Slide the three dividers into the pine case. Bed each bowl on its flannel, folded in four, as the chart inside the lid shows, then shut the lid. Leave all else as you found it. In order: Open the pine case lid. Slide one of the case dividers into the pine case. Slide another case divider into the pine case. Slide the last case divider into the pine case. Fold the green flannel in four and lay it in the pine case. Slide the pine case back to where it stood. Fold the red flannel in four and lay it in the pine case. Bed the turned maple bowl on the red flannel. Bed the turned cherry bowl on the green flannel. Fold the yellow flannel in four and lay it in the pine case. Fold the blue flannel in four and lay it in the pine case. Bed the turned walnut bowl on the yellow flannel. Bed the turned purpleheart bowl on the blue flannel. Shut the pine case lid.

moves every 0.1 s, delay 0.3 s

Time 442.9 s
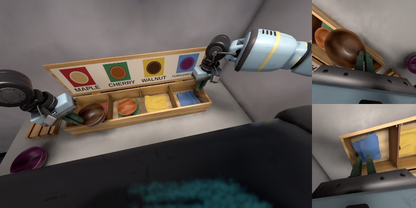C556 R556600344500600500402500479015e618534300 L422597296516599507420517442005e362530234 E488555

R483497468 L530500516500494499500e519494530
R483498467 L530502514500494499500e519497528
R482498468 L531500514501494500500
R482500469 L531502513500495500500
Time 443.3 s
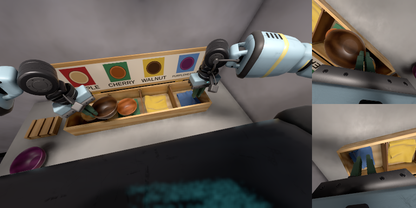C556 R549598330500600500402500479015e619533299 L435596304515599506426515434005e369527249 E488555

R481501469 L531501514500494500500
R479501470e485496511 L531500514500494500500
R478501471 L531501513501494500500
R478502471 L531502513501494499500e526497522
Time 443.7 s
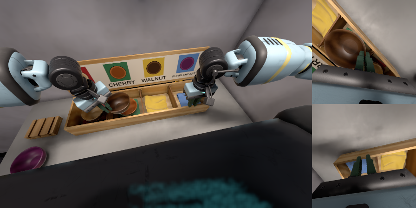C556 R541598316500600500402500479015e617533301 L449597310515599507432515428005e378526262 E488555

R478503471 L531501514500495499500
R479502472 L531500514500495500500
R483501477 L531502513500494500500
R488501484 L531503512501494500500
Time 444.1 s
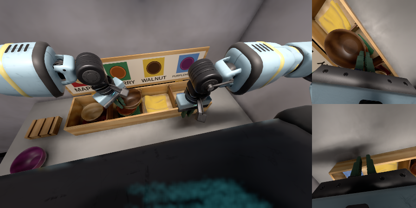C556 R532599302500600500402500479015e609532306 L462598317514599509439516422005e389525273 E488555

R493501492 L531503512
L532505512500499499500e530503515
R500500500 L532507510500499499500
L530507509
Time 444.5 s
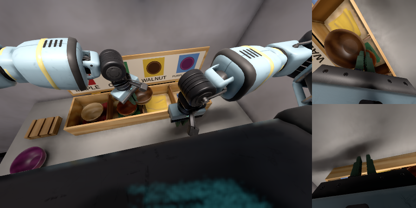C556 R525599293500600500402500479015e600532311 L476598323513599510446515417005e402526281 E488555

L524506507
L517504505
L509502503
hold
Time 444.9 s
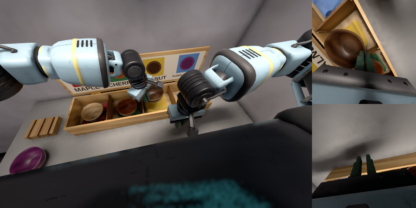C556 R525599293500600500402500479015e599533311 L489601327514599510447516417005e415528287 E488555

hold
hold
L500504501
L501510503
